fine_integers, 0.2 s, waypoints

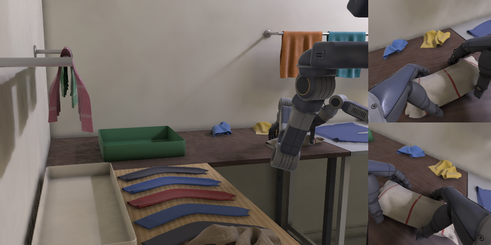R 562 -54 25, -6 37 -93, 99 16 0, 96, tips 15 -12 123, 21 105 125, 4 106 126, -13 107 121, -29 105 102. L 544 46 24, 5 -37 -93, -99 -16 1, 96, tips 15 12 123, 21 -106 124, 4 -106 125, -13 -107 122, -28 -105 102. Base. Camera -1116 980 468, 95 -25 -19, -26 -97 0
56244,-5388,2488,-18351,-21474,-3545,9600,1539,-1248,12289,2134,10469,12459,425,10579,12569,-1259,10709,12136,-2860,10453,10189,54388,4616,2380,21748,-18564,4111,9600,1481,1238,12290,2134,-10600,12369,407,-10647,12500,-1279,-10687,12166,-2848,-10465,10181,0,0,0

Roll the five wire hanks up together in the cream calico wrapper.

56203,-5404,2341,-18357,-21470,-3535,9600,1543,-1266,12329,2134,10628,12474,428,10599,12566,-1252,10705,12140,-2854,10470,10178,54372,4601,2325,21697,-18462,3985,9600,1482,1209,12236,2128,-10605,12366,411,-10682,12494,-1272,-10683,12170,-2842,-10482,10171,13,8,0
